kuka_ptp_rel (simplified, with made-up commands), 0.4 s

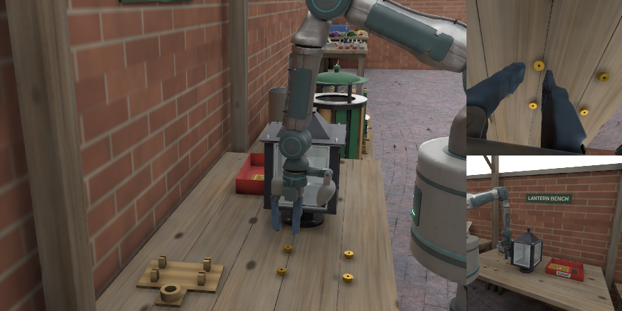R joints 2 58 115 -1 6 -92, 481 -13 73, 0 0 -100, -100 -1 0, 34. Torso joints 327. Base. Camera 169 1271 684, 34 -90 -29, -94 -35 -1

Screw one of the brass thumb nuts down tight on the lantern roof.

PTP_REL {A1 0.09, A2 0.80, A3 -0.47, A4 -0.14, A5 -0.32, A6 0.05}
